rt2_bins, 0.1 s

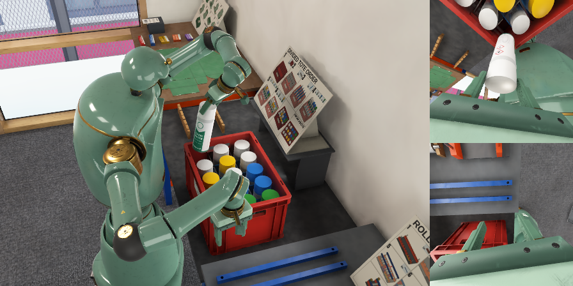R 418 -406 301, 1 -1 -100, -88 -48 0, 68. L 334 74 429, -46 19 -87, -57 -81 13, 63. Base. Camera 387 -1129 1264, -2 77 -64, 100 3 1

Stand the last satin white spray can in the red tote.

0 128 128 128 128 128 128 97 128 128 116 129 128 128 132 128 128 128
